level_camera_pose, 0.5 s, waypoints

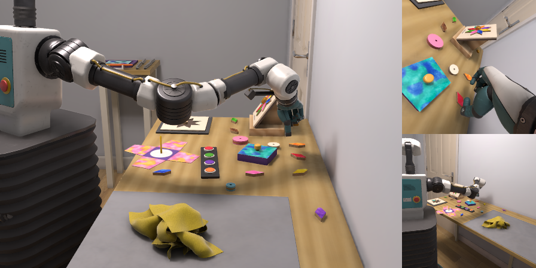R 268 493 1382, 20 98 -3, 16 0 99, 22, tips 16 22 107, 17 73 108, 6 44 74, -10 40 66, -21 39 59. Base. Camera 568, 0 33 94, 100 1 0
R567623595520598497516500599022t500500500i500500500m500500500r500500500l500500500 B500500500

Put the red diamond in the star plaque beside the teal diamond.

R576632593524597491535500594022
